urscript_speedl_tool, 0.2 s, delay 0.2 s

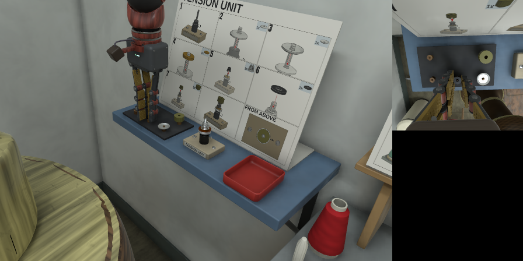R -98 377 706, 0 100 1, 71 0 -70, 15. Base. Camera 409, 2 51 86, 100 -5 0

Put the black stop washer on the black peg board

speedl(in_tool([0.000, 0.000, 0.000, 0.00, 0.00, 0.00]), a=5)
rq_move(233)
set_base([0.000, 0.000, 0.00])
